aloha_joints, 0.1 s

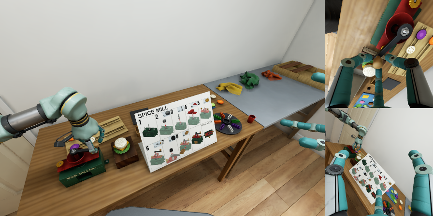R joints 20 44 39 125 -91 101 -143, 362 -290 462, 44 90 -7, 90 -43 9, 142, tips 0 -82 147, 71 41 147, -71 41 147. L joints 70 60 -70 117 -141 118 102, 443 321 178, 7 3 -100, 3 100 3, 35, tips 0 25 147, 22 -13 147, -22 -13 147. Torso joints 473. Base. Camera 110 6 669, 77 6 -63, 7 -100 0
[1.219, 1.054, -1.216, 2.034, -2.469, 2.052, 1.785, 0.25, 0.000, 0.025, 0.147, 0.022, -0.013, 0.147, -0.022, -0.013, 0.147, 0.348, 0.775, 0.687, 2.186, -1.585, 1.759, -2.500, 1.00, 0.000, -0.082, 0.147, 0.071, 0.041, 0.147, -0.071, 0.041, 0.147, 0.473, 0.000, 0.000, 0.000]

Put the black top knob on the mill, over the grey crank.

[1.313, 1.073, -1.217, 2.078, -2.459, 2.111, 1.714, 0.37, 0.000, 0.035, 0.147, 0.030, -0.017, 0.147, -0.030, -0.018, 0.147, 0.347, 0.775, 0.688, 2.187, -1.585, 1.760, -2.499, 1.00, 0.000, -0.082, 0.147, 0.071, 0.041, 0.147, -0.071, 0.041, 0.147, 0.473, 0.000, 0.000, 0.000]
